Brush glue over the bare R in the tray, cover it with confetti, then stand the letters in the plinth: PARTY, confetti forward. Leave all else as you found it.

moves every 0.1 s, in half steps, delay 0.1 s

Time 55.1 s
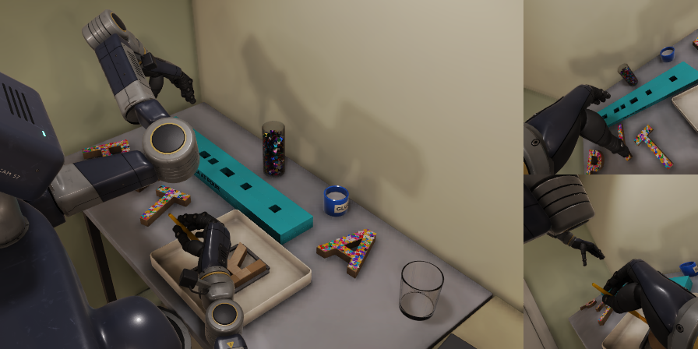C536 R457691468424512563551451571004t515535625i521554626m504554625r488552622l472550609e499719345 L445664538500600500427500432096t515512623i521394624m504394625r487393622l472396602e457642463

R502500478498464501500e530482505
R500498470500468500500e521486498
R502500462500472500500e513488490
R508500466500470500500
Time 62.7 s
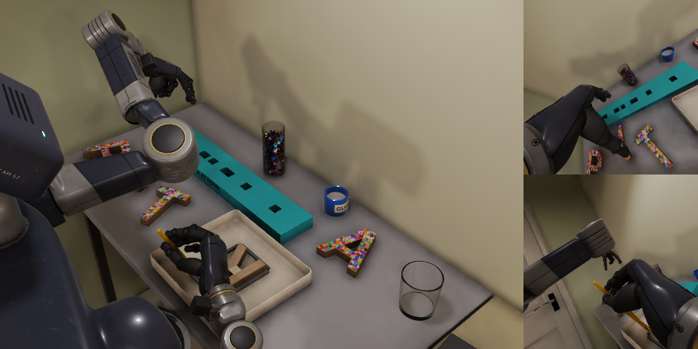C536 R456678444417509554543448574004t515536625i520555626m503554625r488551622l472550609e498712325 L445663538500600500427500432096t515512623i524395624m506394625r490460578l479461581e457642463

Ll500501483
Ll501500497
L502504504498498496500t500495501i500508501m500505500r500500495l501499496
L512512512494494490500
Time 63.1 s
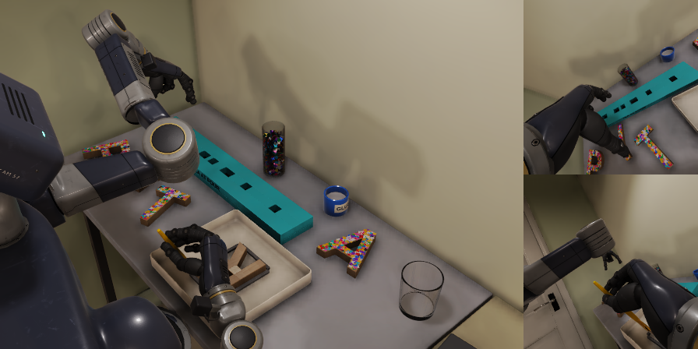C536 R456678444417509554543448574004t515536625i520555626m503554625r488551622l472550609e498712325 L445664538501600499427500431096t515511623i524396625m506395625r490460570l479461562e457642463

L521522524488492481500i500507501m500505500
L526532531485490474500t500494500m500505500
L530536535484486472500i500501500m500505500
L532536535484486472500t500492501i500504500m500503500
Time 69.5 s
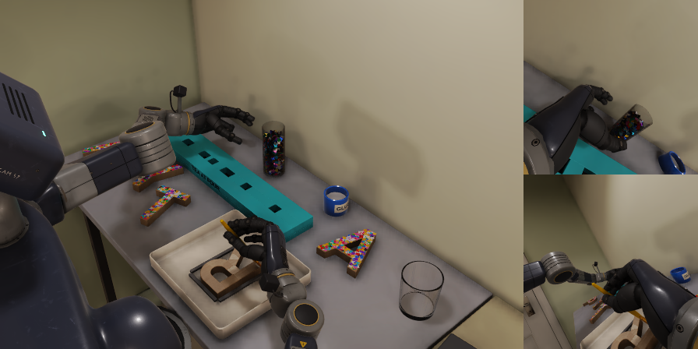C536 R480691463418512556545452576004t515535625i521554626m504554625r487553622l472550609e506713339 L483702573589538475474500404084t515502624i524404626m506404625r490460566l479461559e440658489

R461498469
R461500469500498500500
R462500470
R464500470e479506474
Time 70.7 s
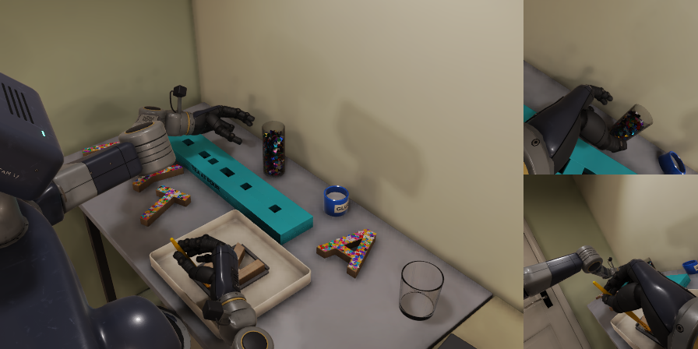C536 R460683446417512555544452576004t516535625i520555626m504553625r488551622l472550609e502709324 L483701573589538475474500404084t515502624i524404626m506404625r490460566l479461559e440658489

R497460497
R497478497
hold
R499498498
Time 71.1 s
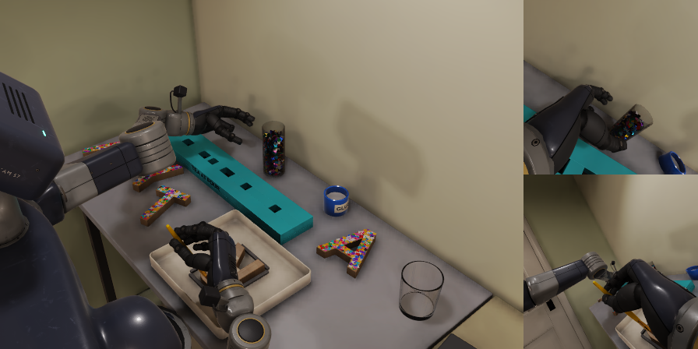C536 R460678446417512555544452576004t516535625i520555626m504553625r488551622l472550609e507705325 L483702573589538475474500404084t515502624i524404626m506404625r490460566l479461559e440658489

hold
R502500499
R513500505503502501500t501517494i500490496m500495497r500499499
R529500512505502502500e480526508
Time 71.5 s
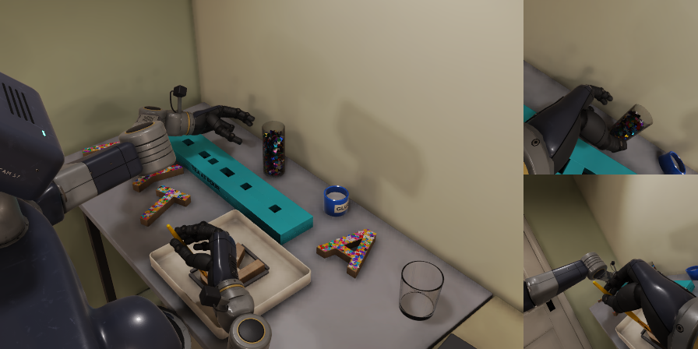C536 R461678447418511556545452575004t516535625i521555626m504553625r488551621l472550609e506706326 L483701573589538475474500404084t515502624i524404626m506404625r490460566l479461559e440658489

R550500522509504505500
R571500531509506507500
R581500540510508509500
R586498545509510511500
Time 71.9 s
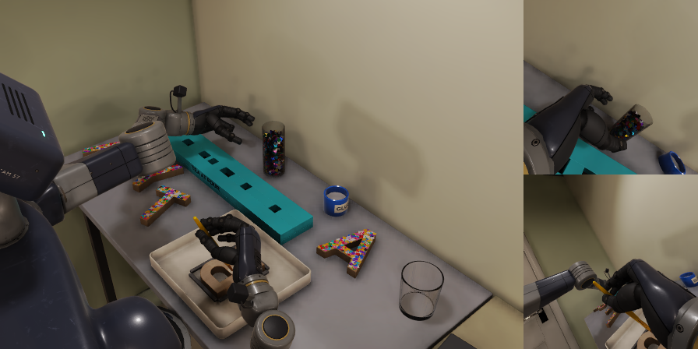C536 R476678454420503560550449570003t516535625i521555626m504553625r488551621l472550609e502713332 L483701573589538475474500404084t515502624i524404626m506404625r490460566l479461559e440658489

R585498549509512511500e491526556
R584498552507514512500e496522558
R580498553505514511500e507512558
R578498557503516512500r500499500
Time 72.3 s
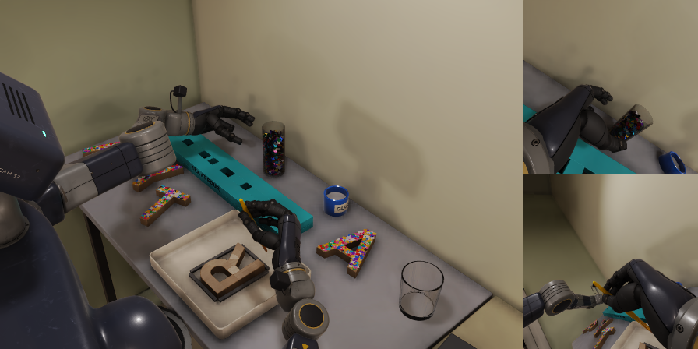C536 R495677466426493566561451563003t516535625i521555626m504553625r488551621l472550609e502717344 L483702573589538476474500404084t515502624i524404626m506404625r490460566l479461559e440658489

R576496559501518513500
R574496563499518513500
R571494566496520512500
R566494570495522513500
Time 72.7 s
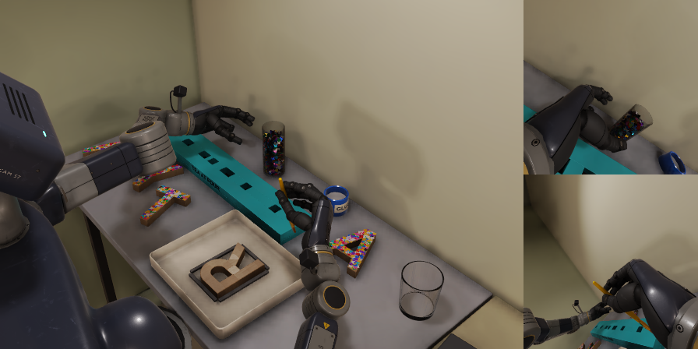C536 R512676481436487576573458554004t516535625i521555626m504553625r487551622l472550609e506716357 L483702573589538476474500404084t515502624i524404626m506404625r490460566l479461559e440658489

R563494574493524514500
R559492575490524513500
R554492579488526512500
R551490581486528512500
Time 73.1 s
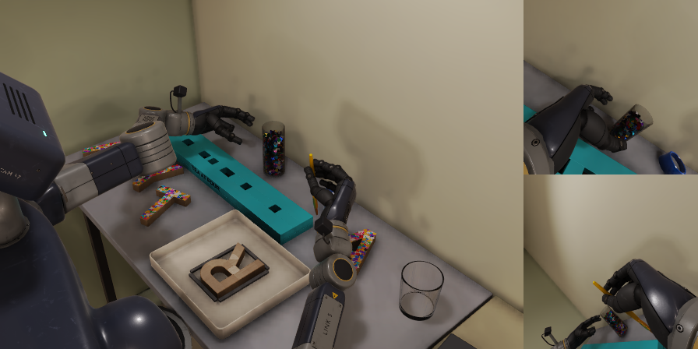C536 R527676498451487586585469543004t516535625i521555626m504553625r487551622l472550609e509712371 L483702573589538476474500404084t515502624i524404626m506404625r490460566l479461559e440658489

R545490583485530511500
R541488583482532509500
R533488579482530509500
R528488573483528507500e475464586
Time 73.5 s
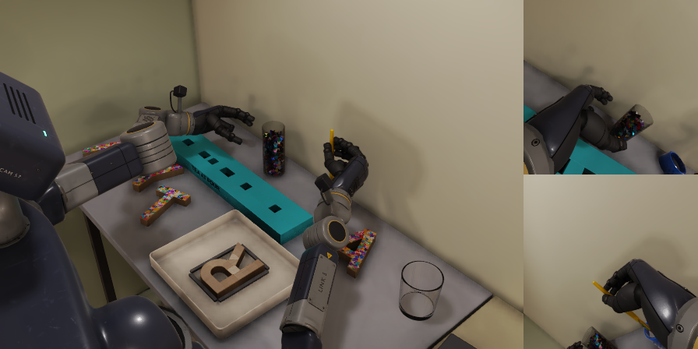C536 R537674517472495596594481527003t516535625i521555626m504553625r487551622l472550609e506706390 L483702573589538476474500404084t515502624i524404626m506404625r490460566l479461559e440658489

R518490555487522505500
R512490534491516504500
R506492515494510502500
hold
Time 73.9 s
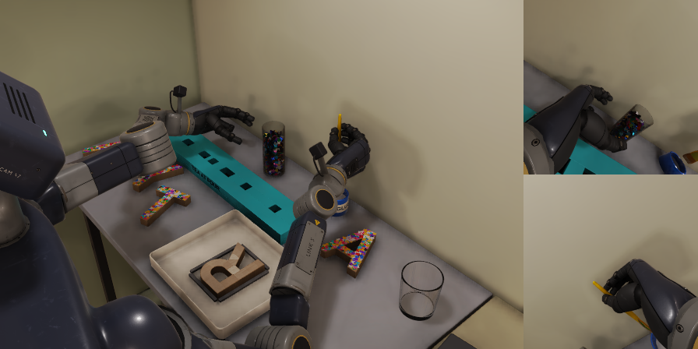C536 R540674527484501599598486516003t516535625i521555626m504553625r487551622l472550609e502701401 L483702573589538475474500404084t515502624i524404626m506404625r490460566l479461559e440658489

hold
hold
hold
hold
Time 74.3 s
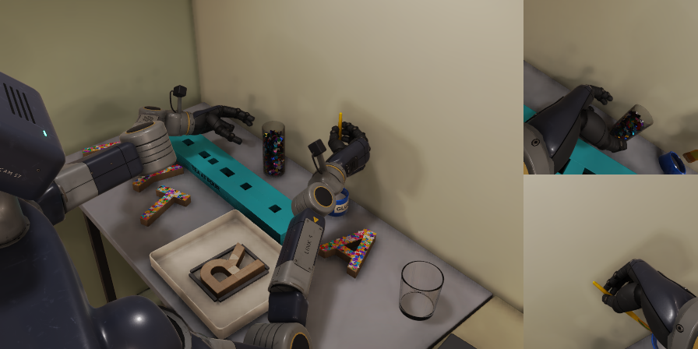C536 R540674527484501599598486516003t516535625i521555626m504553625r487551622l472550609e502701401 L483702573589538475474500404084t515502624i524404626m506404625r490460566l479461559e440658489

R502496495
R502494495
hold
hold
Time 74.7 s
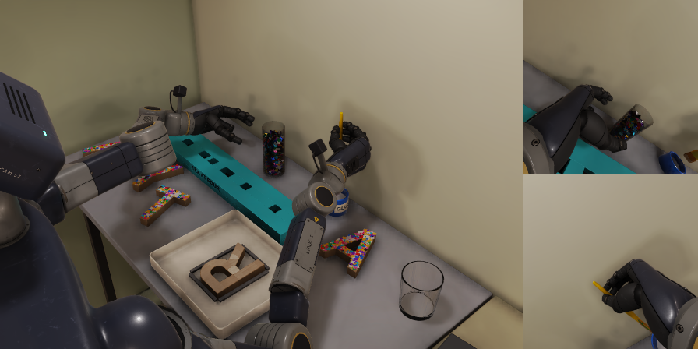C536 R541673527484502599598486516003t516535625i521555626m504553625r487551622l472550609e503701401 L483702573589538475474500404084t515502624i524404626m506404625r490460566l479461559e440658489

hold
R500508496
R500522496
R500536496
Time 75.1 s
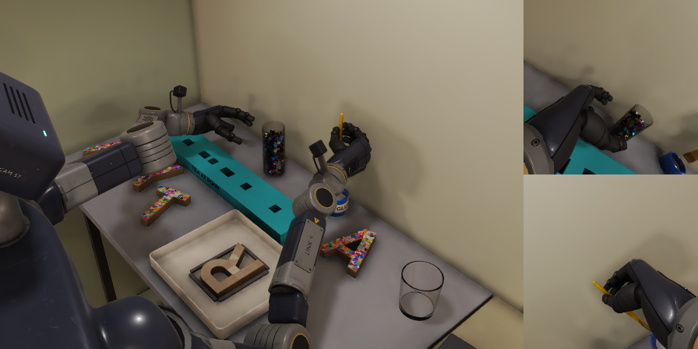C536 R541675526484501599598486516003t516535625i521555626m504553625r487551622l472550609e501702401 L483702573589538475474500404084t515502624i524404626m506404625r490460566l479461559e440658489

R500544494
R498544494503500501500
R500540496
R498532496
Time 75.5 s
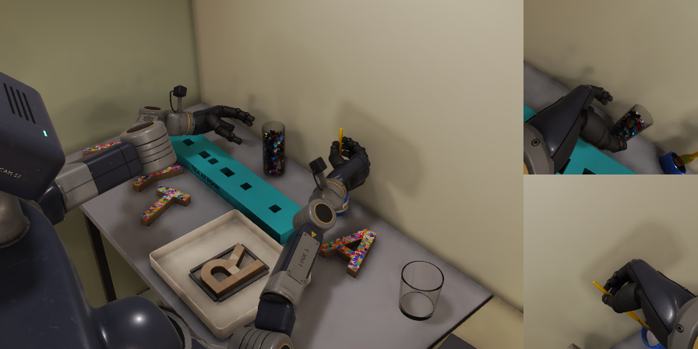C536 R541685526484501599598486516003t516535625i521555626m504553625r487551622l472550609e492707402 L483702573589538475474500404084t515502624i524404626m506404625r490460566l479461559e440658489

R498524496500500500500t500517494
R498514496
hold
hold
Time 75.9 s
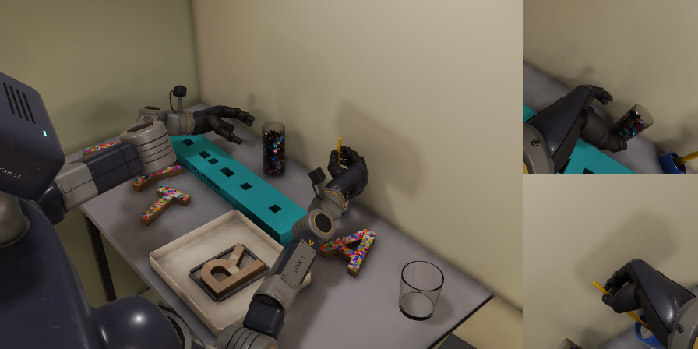C536 R541689526484501599598486516004t516535625i521555626m504553625r487551622l472550609e488708404 L483702573589538475474500404084t515502624i524404626m506404625r490460566l479461559e440658489

R502480495
R502462495
R500458496
R498464496
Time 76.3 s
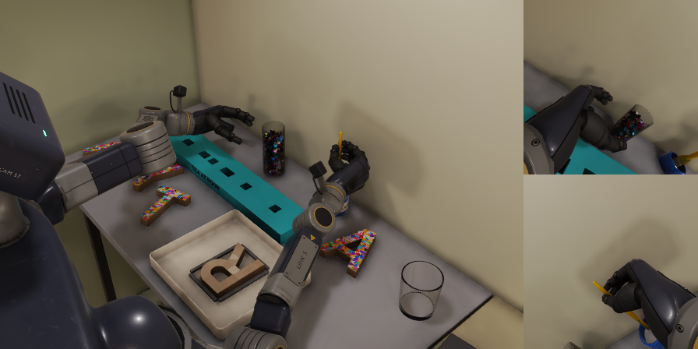C536 R541683526484501599598486516004t516535625i521555626m504553625r487552622l472550609e494706402 L483702573589538475474500404084t515502624i524404626m506404625r490460566l479461559e440658489

R499472498
R499482498
R500486496e520488496
R500486496e520488496
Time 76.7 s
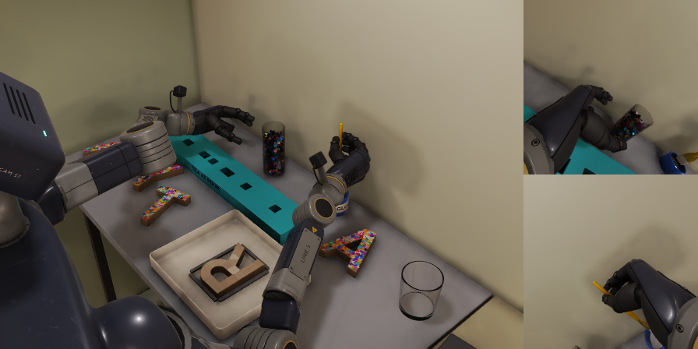C536 R541679526484501599598486516004t516535625i521555626m504553625r487552622l472550609e499704400 L483702573589537475474500404084t515502624i524404626m506404625r490460566l479461559e440658489

R500486496e513490499
R498486496e509492501
R498484496e507492501
R498484496e509490501
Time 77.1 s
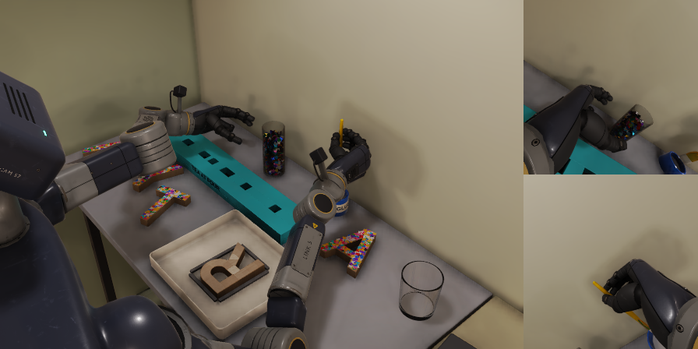C536 R541677526484501599598486516004t516535625i521555626m504553625r487552622l472550609e501702400 L483702573589538475474500404084t515502624i524404626m506404625r490460566l479461559e440658489

R495478498499500498500e513488501
R485470495496500495500e518486497
R459462485493496488500e530488483
R436460470491490482500e538490467
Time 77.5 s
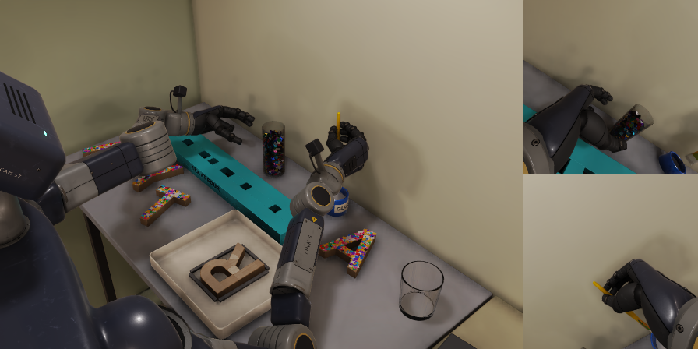C536 R536671525483504598597482517004t516535625i521555626m504553625r487552622l472550609e506700398 L483702573589538475474500404084t515502624i524404626m506404625r490460566l479461559e440658489

R424478453492482482500e543496447
R420494438495474483500
R423506428496468484500
R427510424499464487500
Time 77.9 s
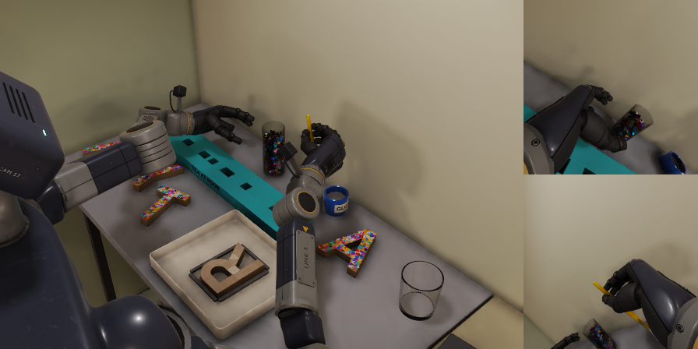C536 R519669513468512594589471535004t516535625i521555626m504553625r487552622l472550609e515700383 L483702573589537475473500404084t515502624i524404626m506404625r490460566l479461559e440658489

R433514422502464488500
R435518421502464488500
R437520420502462490500
R438522419505462491500
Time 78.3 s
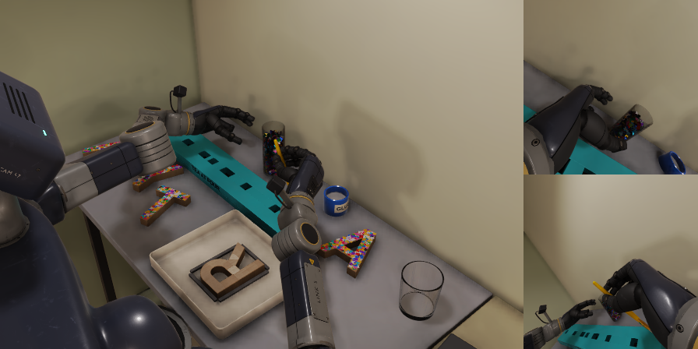C536 R503673495445515582574463556004t516535625i521555626m504553625r487552622l472550609e524696364 L483702573589537475474500404084t515502624i524404626m506404625r490460566l479461559e440658489

R441524420505462491500
R444524422505462491500
R447526424507464491500e513472447
R451526429507466491500e504484457
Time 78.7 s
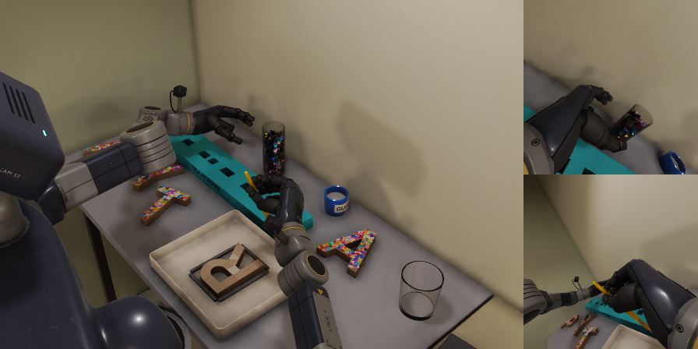C536 R490679478426516565554457572004t516535625i521555626m504553625r487552622l472550609e527690350 L483702573589538475474500404084t515502624i524404626m506404625r490460566l479461559e440658489

R461522447504474494500e503486471
R475514465503482497500e503488486
R488504481
R495500493
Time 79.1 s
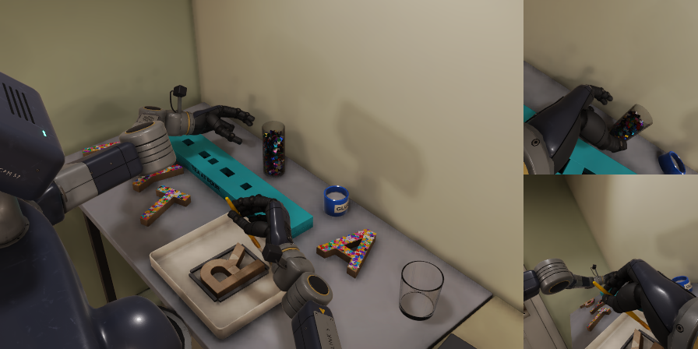C536 R484682469418517555543453577004t516535625i521555626m504553625r487552622l472550609e527688345 L483701573589538475474500404084t515502624i524404626m506404625r490460566l479461559e440658489

hold
hold
hold
hold
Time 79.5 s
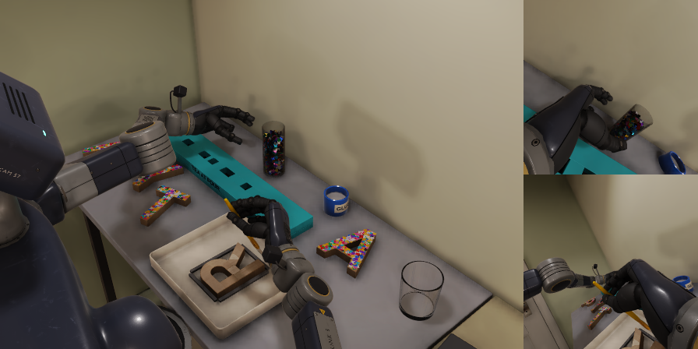C536 R484682469418517555543453578004t516535625i521555626m504553625r487552622l472550609e528688345 L483702573589538475474500404084t515502624i524404626m506404625r490460566l479461559e440658489

R500500500
R498500501
hold
hold
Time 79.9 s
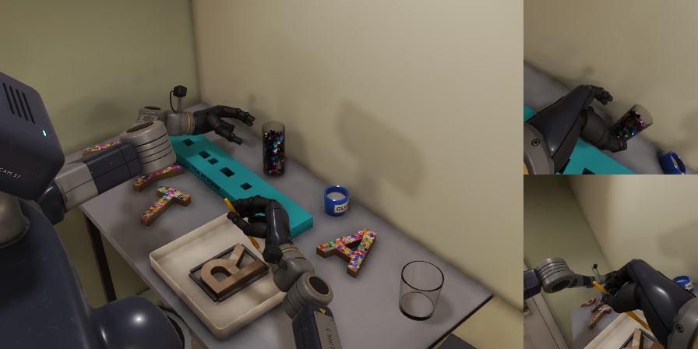C536 R484682469418517555543453578004t516535625i521555626m504553625r487552622l472550609e528688345 L483702573589538475474500404084t515502624i524404626m506404625r490460566l479461559e440658489

hold
R499514498502498499500
R497530499t499517494
R496536495503498501500
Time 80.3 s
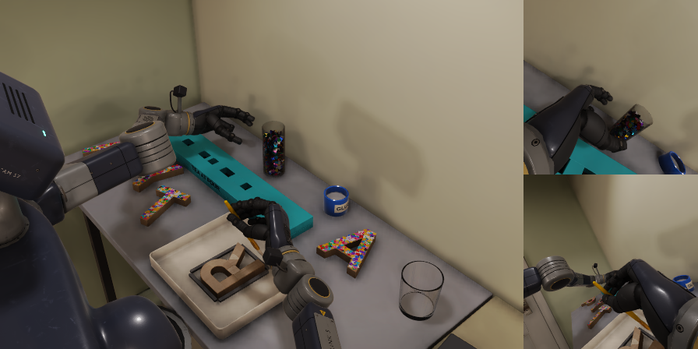C536 R484686469418517554542453578004t515535625i521555626m504553625r487552622l472550609e527690346 L483701573589538475474500404084t515502624i524404626m506404625r490460566l479461559e440658489

R492532492503498501500
R488524486
R481512480
R477506477
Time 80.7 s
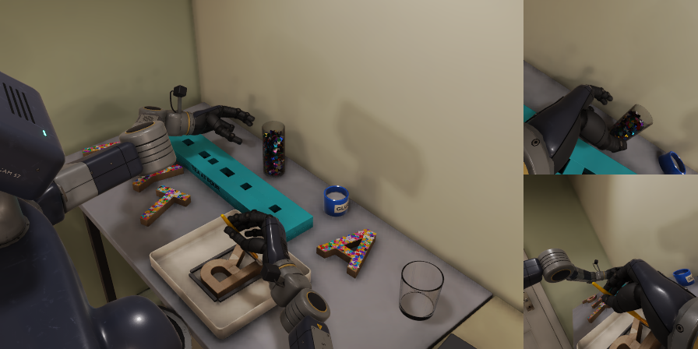C536 R481691467417516554541452577004t515535625i521554626m504554625r487553622l472550609e523695343 L483701573589538475474500404084t515502624i524404626m506404625r490460566l479461559e440658489

R475502476
R473500477
R474498478
R474498478
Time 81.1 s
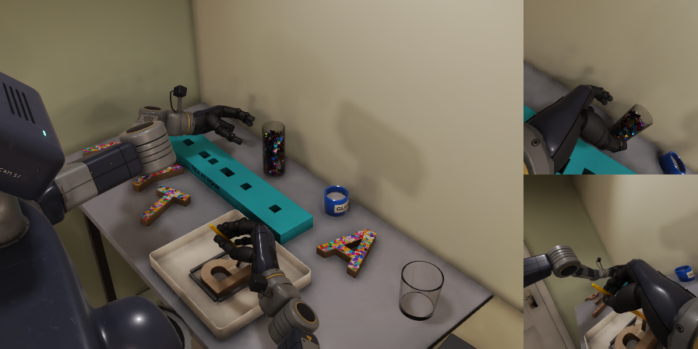C536 R476691462417516554541452577004t514535625i521554626m504554625r487554623l472550609e521696339 L483702573589538475474500404084t515502624i524404626m506404625r490460566l479461559e440658489

R473500477
R473500477t502517494r501495498
R474498478
R474500478
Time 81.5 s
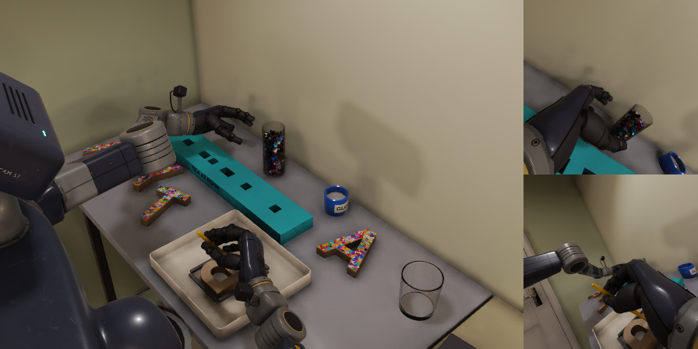C536 R470691457417516554541452577004t514535625i521554626m504554625r487554622l472550609e519698335 L483701573589538475474500404084t515502624i524404626m506404625r490460566l479461559e440658489

R473500477
R473498477
R473498477
R473500477
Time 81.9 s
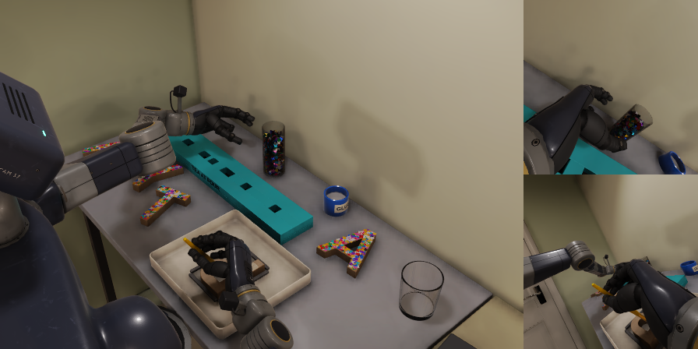C536 R464691452417516554541452577004t514535625i521554626m504554625r487553622l472550609e516700331 L483701573589538475474500404084t515502624i524404626m506404625r490460566l479461559e440658489

R474500478
R474500478
R474498478
R476492478
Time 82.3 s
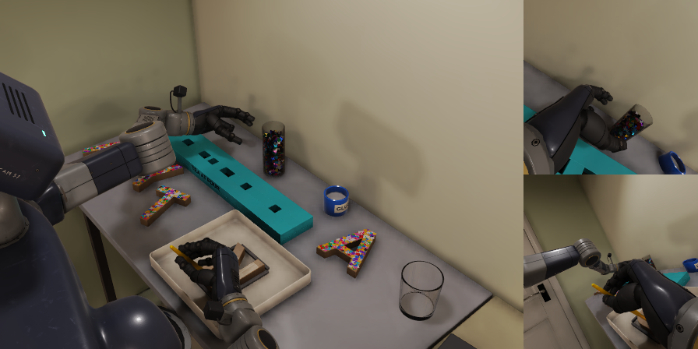C536 R459691448417516554541452577004t514535625i521554626m504554625r487553622l472550609e512701327 L483702573589538475474500404084t515502624i524404626m506404625r490460566l479461559e440658489

R479486481
R486478486
R492470490
R496478495
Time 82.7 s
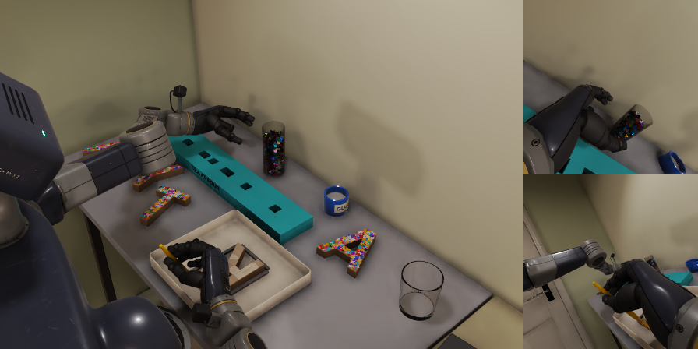C536 R456687445417516554541452577004t515535625i521554626m504553624r487551622l472550609e512700325 L483701573589538475474500404084t515502624i524404626m506404625r490460566l479461559e440658489

hold
hold
hold
R505500513
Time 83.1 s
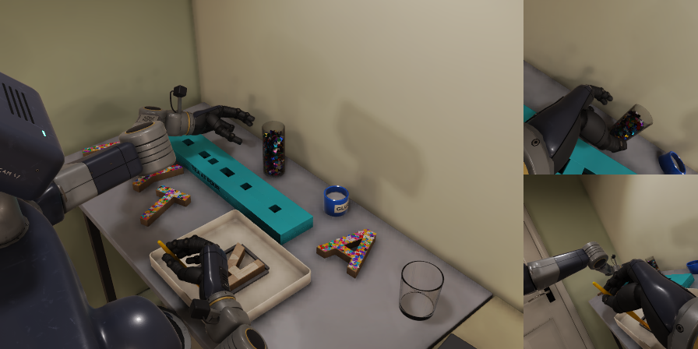C536 R456686445417516554541452577004t515535625i521554626m504553624r487551622l472550609e513699325 L483702573589538475474500404084t515502624i524404626m506404625r490460566l479461559e440658489

R515500531500498500500
R527500554498496501500
R537500573498496501500
R542500586500494500500e539486588
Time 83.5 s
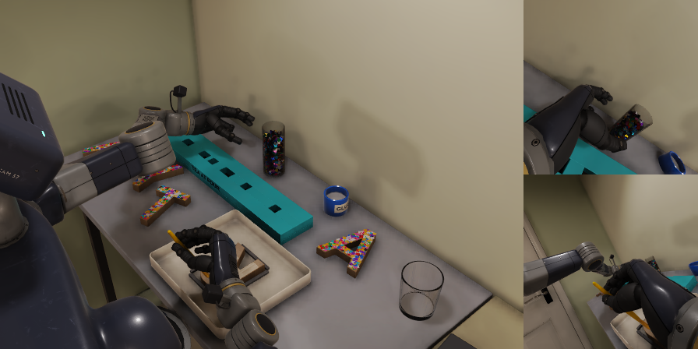C536 R461686456416516551539453579004t515535625i521554626m504553624r488551622l472550609e520697337 L483702573589538476474500404084t515502624i524404626m506404625r490460566l479461559e440658489

R544500590500494500500
R544498590498496501500
R542500585498496501500
R531508565
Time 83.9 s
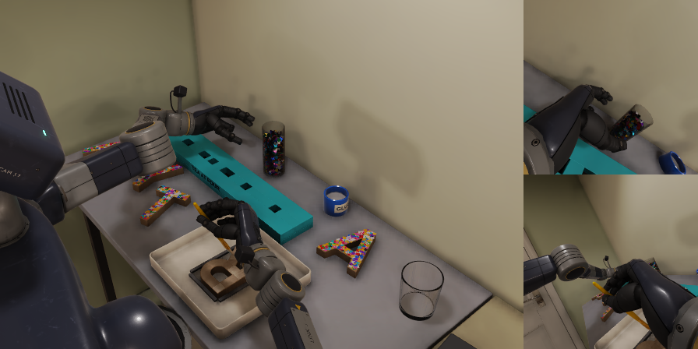C536 R471686476413516547535454581004t515535625i521554626m504553624r488551622l472550609e527692357 L483702573589538476474500404084t515502624i524404626m506404625r490460566l479461559e440658489

R521518539
R506522508500500500500
R495520487
R493514479
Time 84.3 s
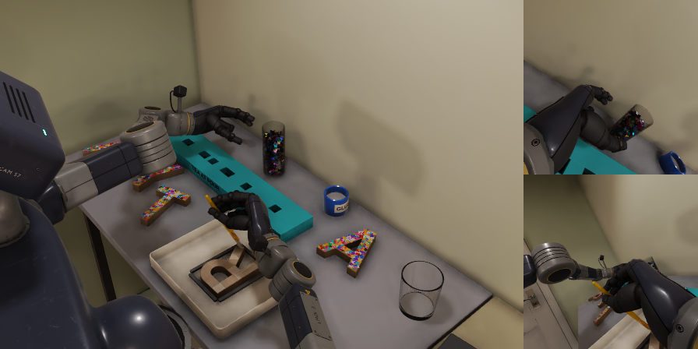C536 R473690480413516546535454582004t515535625i521554626m504553624r487552622l472550609e526693361 L483702573589538475474500404084t515502624i524404626m506404625r490460566l479461559e440658489

R493508479
R494504481
R495502483
R494500481t503518494i499493497
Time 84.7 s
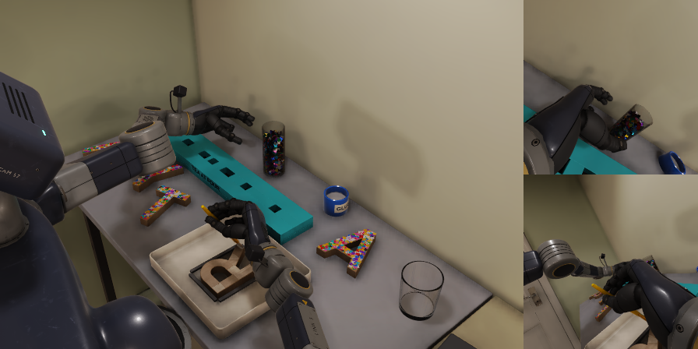C536 R472691476413516547535454581004t514535625i521553625m504554625r487554622l472550609e525694357 L483702573589538475474500404084t515502624i524404626m506404625r490460566l479461559e440658489

R492500480
R492500482
R492500482
R493500479
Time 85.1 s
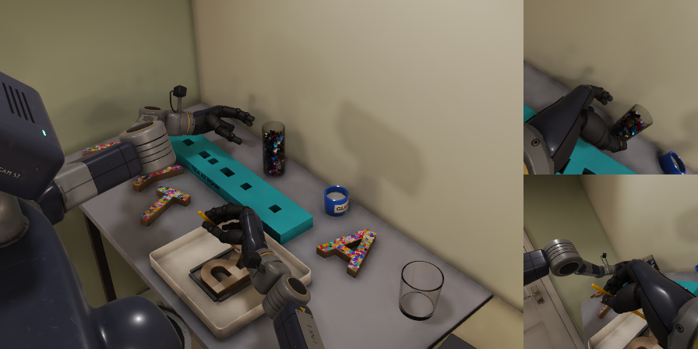C536 R470691473413516547535454581004t514535625i521553625m504554625r487554623l472550609e525694353 L483702573589538475474500404084t515502624i524404626m506404625r490460566l479461559e440658489

R490498476
R490498476
R488500477
R489500479
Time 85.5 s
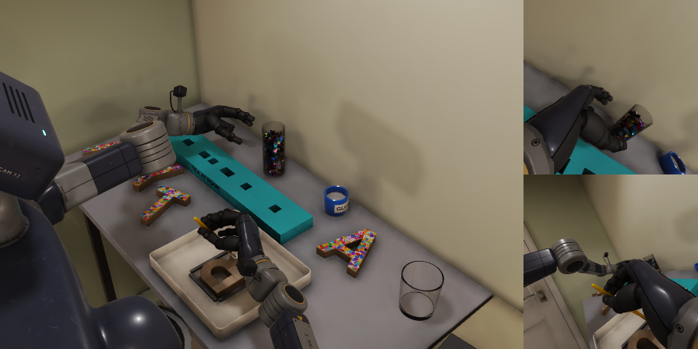C536 R468691468413516547535454581004t514535625i521553625m504554625r487554623l472550609e524695349 L483701573589538475474500404084t515502624i524404626m506404625r490460566l479461559e440658489

R487500479498500501500
R485500480
R486498482
R487498484
